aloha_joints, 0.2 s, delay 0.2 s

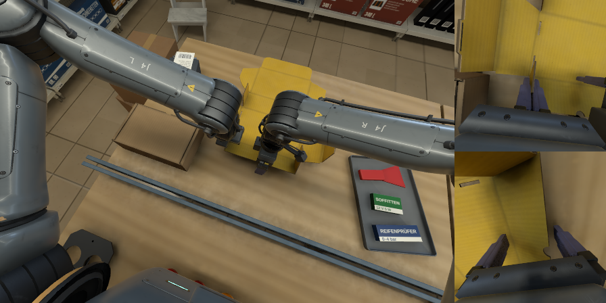R joints 105 10 -117 99 -64 13 87, 447 -30 876, -3 0 -100, -100 -1 3, 93. L joints 117 21 -124 118 -60 -6 2, 468 105 917, 30 1 -95, 0 -100 -1, 6. Torso joints 359. Base. Camera 213 19 1466, 34 12 -93, 34 -94 0
[2.034, 0.372, -2.159, 2.058, -1.041, -0.109, 0.041, 0.07, 1.841, 0.180, -2.047, 1.721, -1.114, 0.231, 1.512, 0.99, 0.359, 0.000, 0.000, 0.000]

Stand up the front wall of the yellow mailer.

[1.986, 0.338, -2.143, 1.764, -1.079, 0.305, -0.171, 0.00, 1.821, 0.171, -2.059, 1.690, -1.109, 0.261, 1.484, 1.00, 0.358, 0.000, 0.000, 0.000]
